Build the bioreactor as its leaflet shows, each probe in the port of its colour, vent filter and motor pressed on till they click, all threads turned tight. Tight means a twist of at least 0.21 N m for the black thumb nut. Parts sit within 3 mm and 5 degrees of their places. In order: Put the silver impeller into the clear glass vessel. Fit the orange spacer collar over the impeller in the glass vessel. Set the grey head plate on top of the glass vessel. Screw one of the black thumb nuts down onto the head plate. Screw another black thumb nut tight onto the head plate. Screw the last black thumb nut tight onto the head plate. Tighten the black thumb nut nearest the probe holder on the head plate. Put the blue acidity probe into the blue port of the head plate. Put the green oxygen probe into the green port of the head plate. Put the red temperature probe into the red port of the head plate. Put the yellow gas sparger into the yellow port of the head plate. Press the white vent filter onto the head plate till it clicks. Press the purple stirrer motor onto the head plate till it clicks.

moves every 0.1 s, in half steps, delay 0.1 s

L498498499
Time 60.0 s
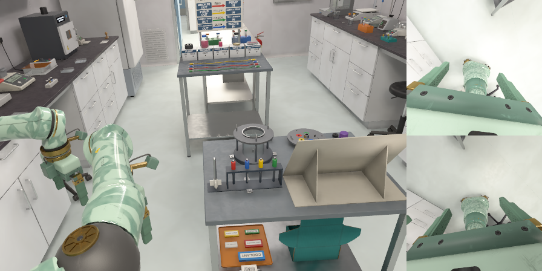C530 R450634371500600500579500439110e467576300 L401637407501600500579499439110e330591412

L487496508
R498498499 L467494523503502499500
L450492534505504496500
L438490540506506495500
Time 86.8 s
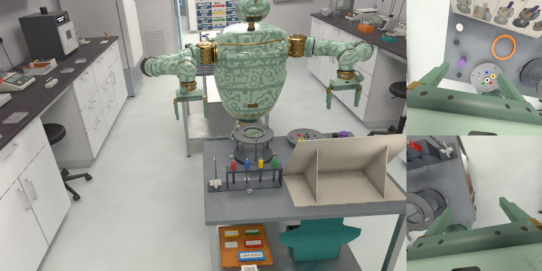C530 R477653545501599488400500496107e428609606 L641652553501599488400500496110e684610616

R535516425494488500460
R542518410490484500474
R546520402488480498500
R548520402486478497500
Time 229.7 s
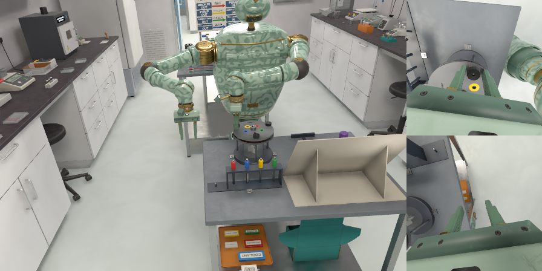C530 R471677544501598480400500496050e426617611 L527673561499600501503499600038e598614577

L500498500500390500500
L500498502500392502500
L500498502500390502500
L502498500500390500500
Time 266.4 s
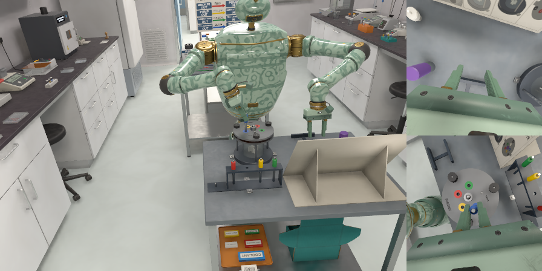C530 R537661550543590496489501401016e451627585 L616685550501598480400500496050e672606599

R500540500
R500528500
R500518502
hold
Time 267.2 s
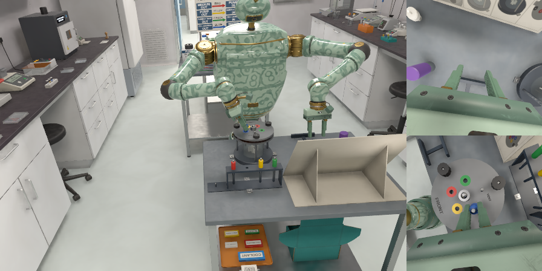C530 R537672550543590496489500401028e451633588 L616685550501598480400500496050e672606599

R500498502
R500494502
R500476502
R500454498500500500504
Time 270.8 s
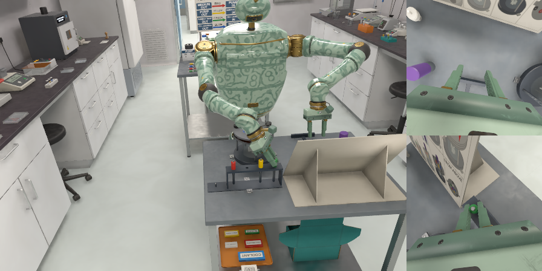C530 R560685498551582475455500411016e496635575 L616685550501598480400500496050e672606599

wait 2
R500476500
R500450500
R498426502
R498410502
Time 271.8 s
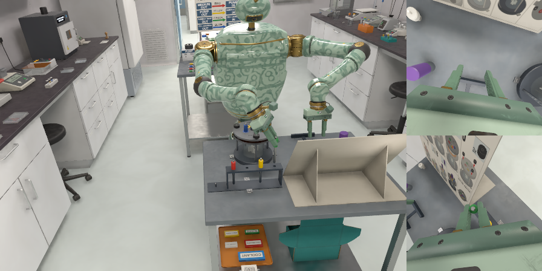C530 R560659499551582474454500411016e491625572 L616685550500598480400500496050e672606599

R490470592502512500500
R492474598502514500500
R492476598502514500500
R492476598502514500500
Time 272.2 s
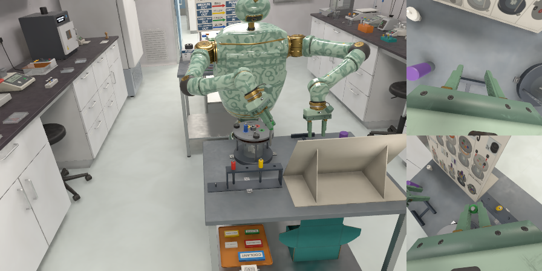C530 R558651517548582468445499416016e475625574 L616685550500598480400500496050e672606599

R492476598502514500500
R492476596502514500500
R492480590502512500500
R493488580502510500500
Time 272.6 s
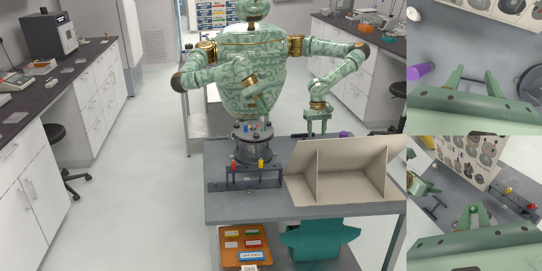C530 R556645538544582463436499423016e465620576 L616685550500598480400500496050e672606599

R496508554502506500500
R499526524502504500500
R500532508
R500526502
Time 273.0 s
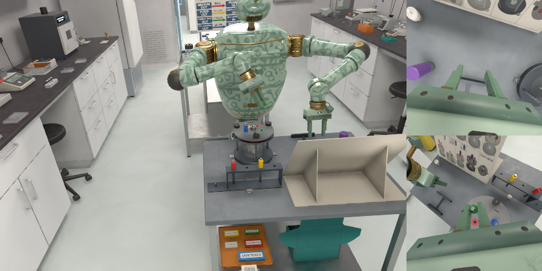C530 R555646550542582461432500427016e463619577 L616685550500598480400500496050e672606599

R500514502
hold
hold
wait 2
R500502502
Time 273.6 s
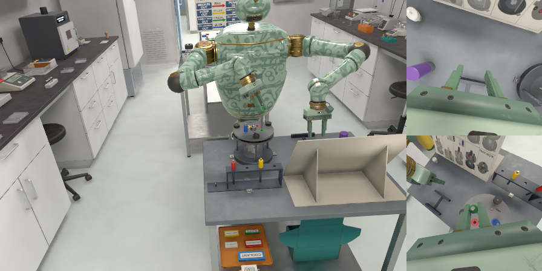C530 R555650550542582461432500427016e462621578 L616685550501598480400500496050e672606599

R500506502498500500500
R500508502
R500508500
R500506500
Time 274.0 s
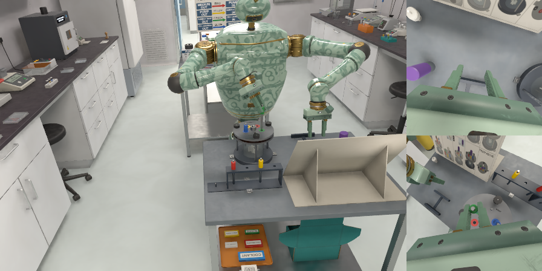C530 R555651550542582461432500427016e462622578 L616685550501598480400500496050e672606599

R500506502
R500508502
R500508502
hold
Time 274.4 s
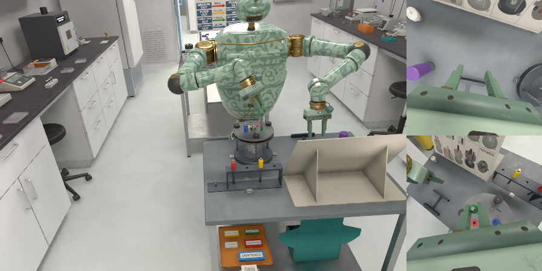C530 R555653550542582461432500427016e462624578 L616685550501598480400500496050e672606599

hold
R500500500
hold
hold
R500516502
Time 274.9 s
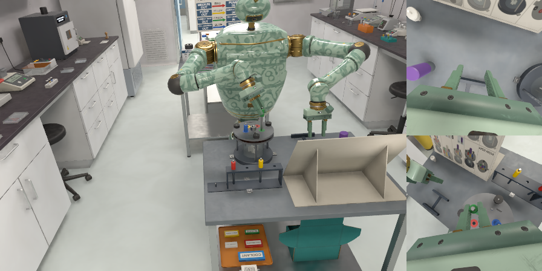C530 R555654550542582461432500427016e462624578 L616685550501598480400500496050e672606599

R500536502
R498550502498500498500
R498556502
R500552502
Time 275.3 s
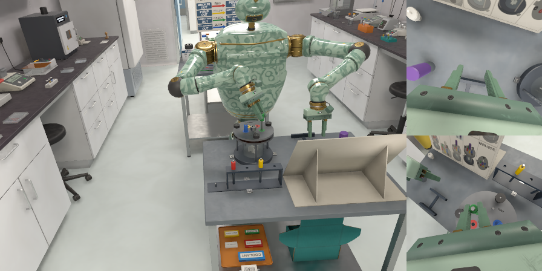C530 R555661550542582460432500427016e462629580 L616685550500598480400500496050e672606599

R500542500
R500528500
R500516502
R500508502
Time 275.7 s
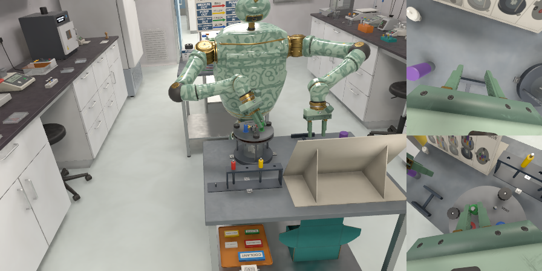C530 R555671550542581460432500427016e461636583 L616685550501598480400500496050e672606599

hold
hold
R500500502500500500518
hold
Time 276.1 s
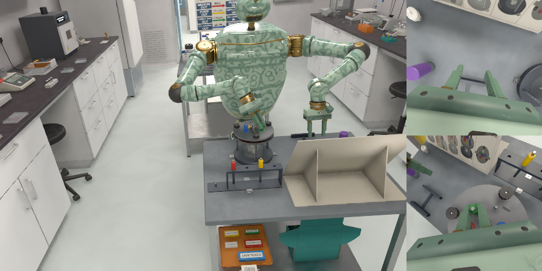C530 R555672550542581460432500427016e461636583 L616685550501598480400500496050e672606599

hold
R500498500
R500494500
R500472500
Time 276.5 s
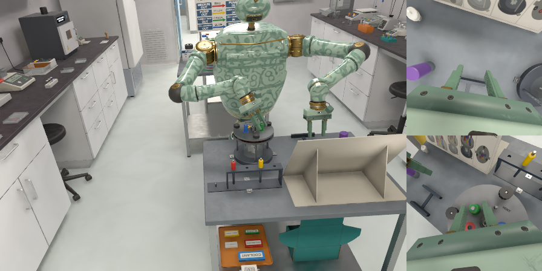C530 R555672550542581460432500427034e461636583 L616685550501598480400500496050e672606599

R498446498502502502504
R487430483504508504500
R471432463506516506500
R455464436508524506500
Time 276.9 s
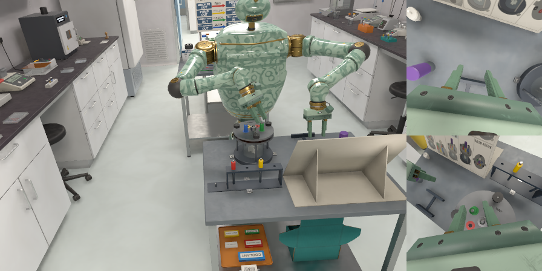C530 R553660547539583460429500430038e461629580 L616685550501598480400500496050e672606599

R443498418510528508500
R436516411512532508500
R436520411514534509500
R436520411514534509500
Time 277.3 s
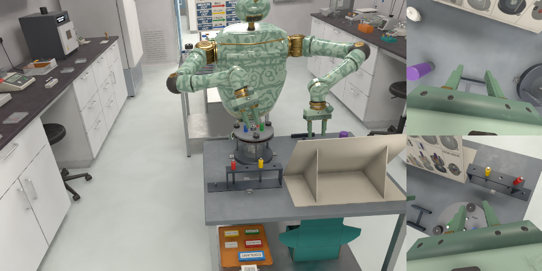C530 R540660529525588460415500448038e461623579 L616685550501598480400500496050e672606599

R438520411514534509500
R438520411514532507500
R437520413512530504500
R443524420510528504500
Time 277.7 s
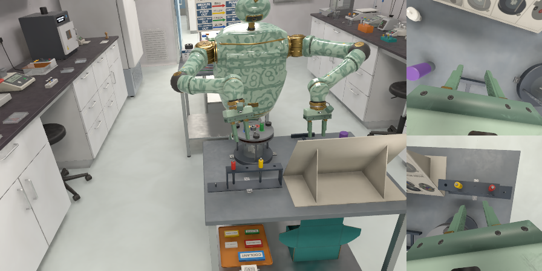C530 R526664509511594466404500471038e466621576 L616685550501598480400500496050e672606599

R451530432508522502500
R470536459504514502500
R489538486
R498524498
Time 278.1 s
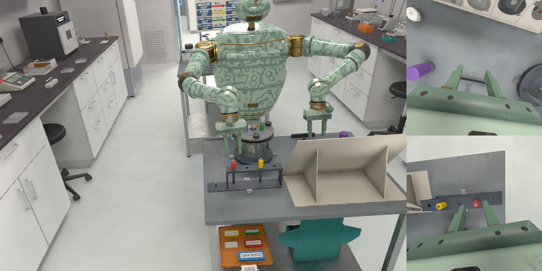C530 R518671497505596471401500484038e475621573 L616685550501598480400500496050e672606599

hold
R502500502500502500500
hold
hold
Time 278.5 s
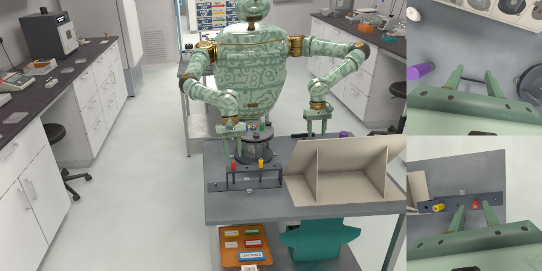C530 R518673497504596471401500485038e475623573 L616685550501598480400500496050e672606599

hold
R500514500
R500530500500498500500
R498538502
R500536502
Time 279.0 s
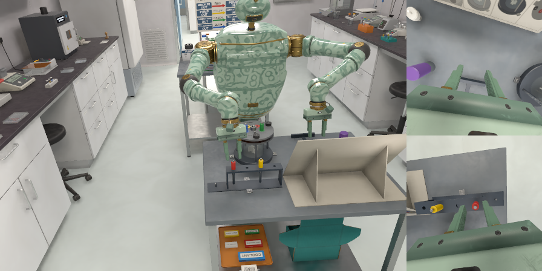C530 R518677497505596471401500485038e476624574 L616685550501598480400500496050e672606599

R500532502
R500528500
R500516500
hold
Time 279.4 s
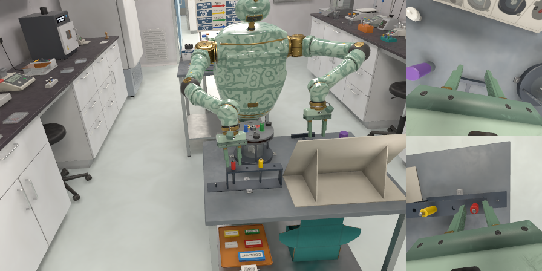C530 R518684497505596471401500484038e477628574 L616685550501598480400500496050e672606599

hold
R498498502500500500462
hold
hold
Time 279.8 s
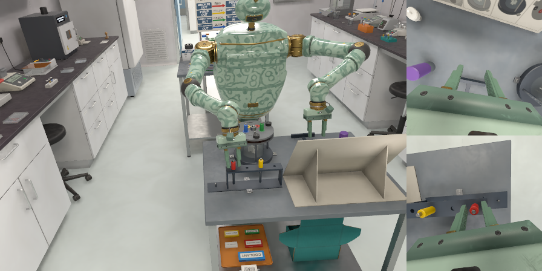C530 R517685497505596471401500484019e477628574 L616685550501598480400500496050e672606599

hold
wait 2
R500472500
R500442500
R500416502
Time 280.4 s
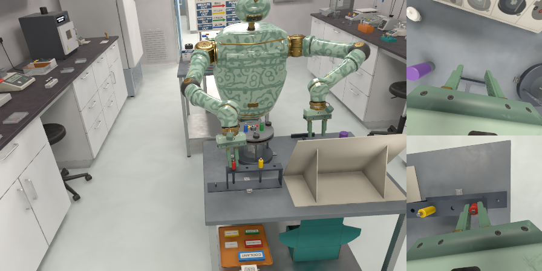C530 R517683497505596471401500484016e477627574 L616685550501598480400500496050e672607599

R500400502
R504392506500502500500
R507394514500504500500
R520418543500506500500
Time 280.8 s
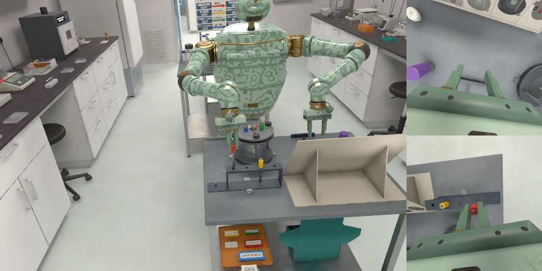C530 R518662497505595471401500485016e475618573 L616685550501598480400500496050e672606599

R537444572500508500500
R546466588502510500500
R548478596502512500500
R550486598502512500500
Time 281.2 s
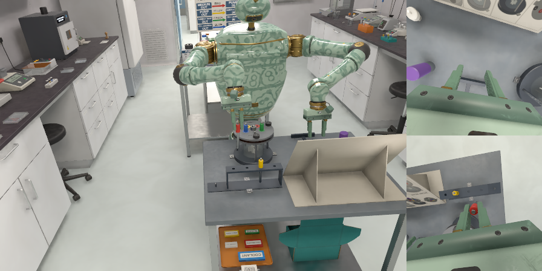C530 R525648511503595469400500491016e470611574 L616685550501598480400500496050e672606599

R550486598502512500500
R552484598502512500500
R552484600504512500500
R550484600504512500500
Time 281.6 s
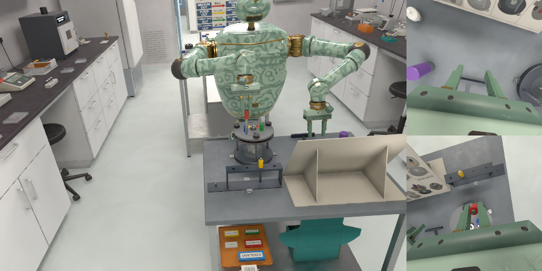C530 R536644532500595469400500500016e469604574 L616685550501598480400500496050e672606599

R550486598502512500500
R550492596502510500500
R545502586502508500500
R530522557502506498500
